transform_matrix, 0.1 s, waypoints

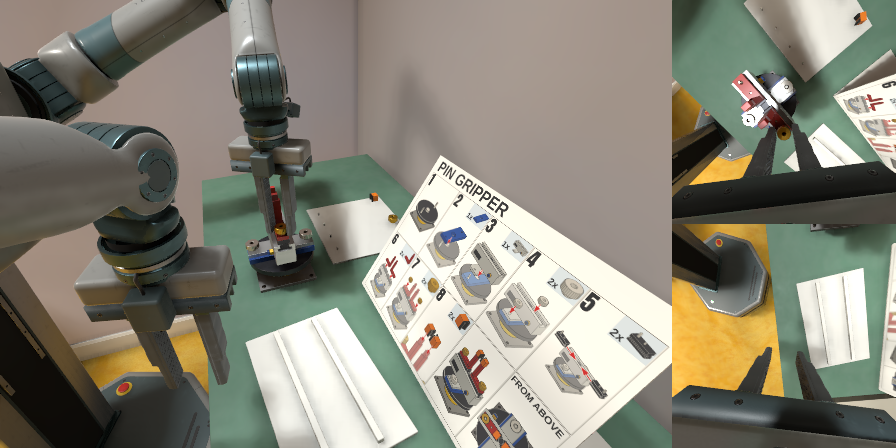R 486 -218 148, 0 0 -100, 99 10 0, 44. L 538 87 151, 0 0 -100, 98 -22 0, 30. Base. Camera 666 -472 519, -4 84 -55, 100 2 -3
right matrix: -0.102 0.995 0.000 0.486 0.995 0.102 0.000 -0.218 0.000 0.000 -1.000 0.148; gripper: 0.044
left matrix: 0.220 0.976 0.003 0.538 0.976 -0.220 0.003 0.087 0.004 0.002 -1.000 0.151; gripper: 0.030
base: 0.000 0.000 0.000

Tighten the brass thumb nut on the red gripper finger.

left matrix: 0.227 0.974 0.002 0.537 0.974 -0.227 0.003 0.087 0.004 0.002 -1.000 0.151; gripper: 0.000
